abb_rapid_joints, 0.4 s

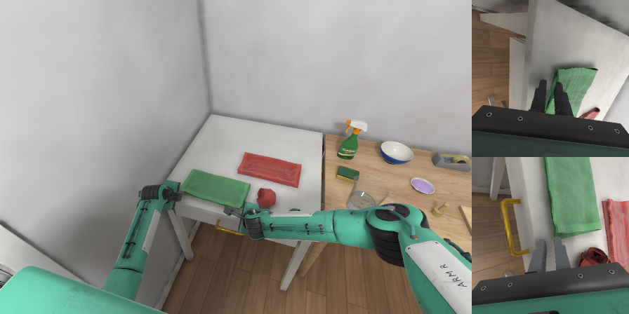R joints 64 0 -121 68 15 -37 27, 613 134 789, 57 37 -73, 79 0 61, 14. L joints 7 11 13 83 20 -55 73, 627 420 791, 61 -1 -79, 79 0 61, 14. Torso joints 792. Base. Head 16 44. Camera 134 24 1586, 69 20 -70, 28 -96 0
T_ROB_R: MoveAbsJ [64.0,-0.1,-120.9,67.9,15.1,-36.7,26.7], vmax, fine, tool0;
T_ROB_R: g_MoveTo 14.0;
T_ROB_L: MoveAbsJ [7.0,10.8,12.7,82.6,19.7,-55.3,72.9], vmax, fine, tool0;
T_ROB_L: g_MoveTo 13.7;
Set_torso [791.7];
Set_base [0.0,0.0,0.0];
Set_head [16.0,44.0];

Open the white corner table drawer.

T_ROB_R: MoveAbsJ [63.9,0.1,-120.9,68.3,14.9,-36.9,26.8], vmax, fine, tool0;
T_ROB_L: MoveAbsJ [6.7,10.8,12.7,82.8,19.8,-55.3,72.9], vmax, fine, tool0;
Set_base [-0.1,0.1,0.0];
Set_head [16.1,44.0];
